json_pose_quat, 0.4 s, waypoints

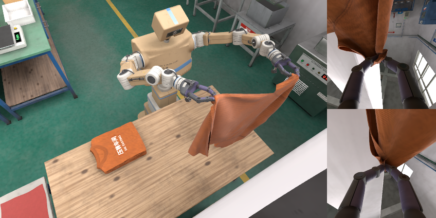R 678 -151 1555, 92 33 21, -34 94 1, 0, tips 0 1 143, 0 10 149. L 720 320 1501, 97 -21 11, 22 98 0, 0, tips 0 4 147, 0 -11 147. Base. Camera 996 -543 2178, -49 26 -83, 46 89 1
{"right": {"position": [0.678, -0.151, 1.555], "rotation": [0.767, -0.106, 0.619, 0.136], "gripper": 0.000, "thumb": [0.000, 0.001, 0.143], "index": [0.000, 0.010, 0.149]}, "left": {"position": [0.720, 0.320, 1.501], "rotation": [0.740, 0.072, 0.664, -0.082], "gripper": 0.000, "thumb": [0.000, 0.004, 0.147], "index": [0.000, -0.011, 0.147]}, "base": [0.000, 0.000, 0.000]}

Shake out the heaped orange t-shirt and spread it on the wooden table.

{"right": {"position": [0.690, -0.121, 1.526], "rotation": [0.759, -0.113, 0.625, 0.141], "thumb": [0.000, 0.029, 0.123], "index": [0.000, -0.041, 0.106]}, "left": {"position": [0.729, 0.348, 1.494], "rotation": [0.737, 0.059, 0.670, -0.068], "thumb": [0.000, -0.032, 0.121], "index": [0.000, 0.037, 0.109]}}
